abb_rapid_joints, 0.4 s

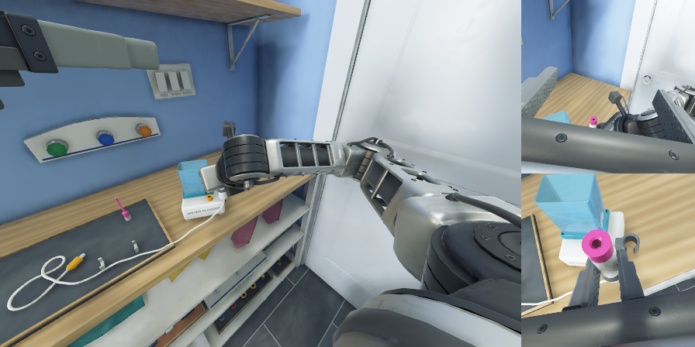R joints 74 51 -69 134 -140 96 77, 467 -185 157, 75 -8 -66, -10 -100 0, 20. L joints 74 16 -30 129 -123 73 26, 369 -48 429, 48 -87 -7, -87 -47 -12, 110. Torso joints 375. Camera 112 -52 418, 68 -49 -55, -59 -81 0
T_ROB_R: MoveAbsJ [73.9,51.3,-68.6,133.7,-140.4,95.8,77.4], vmax, fine, tool0;
T_ROB_R: g_MoveTo 20.3;
T_ROB_L: MoveAbsJ [73.6,16.0,-30.4,128.8,-122.9,73.1,25.6], vmax, fine, tool0;
T_ROB_L: g_MoveTo 110.0;
Set_torso [374.7];

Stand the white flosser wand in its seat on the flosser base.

T_ROB_R: MoveAbsJ [73.0,54.4,-67.9,131.4,-140.0,91.4,74.4], vmax, fine, tool0;
T_ROB_R: g_MoveTo 8.3;
